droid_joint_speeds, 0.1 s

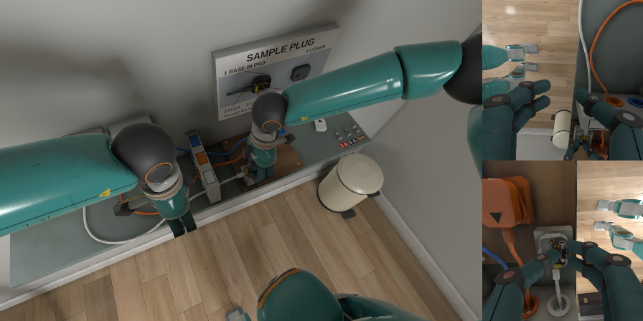R joints 111 42 -108 97 -72 60 65, 451 -69 65, -1 2 -100, -100 -7 1, 9, tips 0 -12 146, 12 13 147, -12 13 147. L joints 123 62 -108 119 -69 65 75, 377 138 153, -1 0 -100, 100 5 -1, 30, tips 0 24 146, 12 -23 146, -12 -23 146. Torso joints 481. Base. Camera 212 94 633, 43 -21 -88, -35 -93 5

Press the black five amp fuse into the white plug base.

[0.00, 0.00, 0.00, 0.00, 0.00, 0.00, 0.00, 0.90, 0.000, 0.000, 0.000, 0.000, 0.000, 0.000, 0.000, 0.000, 0.000, 0.00, 0.00, 0.00, 0.00, 0.00, 0.00, 0.00, 0.76, 0.000, 0.000, 0.000, 0.000, 0.000, 0.000, 0.000, 0.000, 0.000, 0.000, 0.000, 0.000, 0.00]
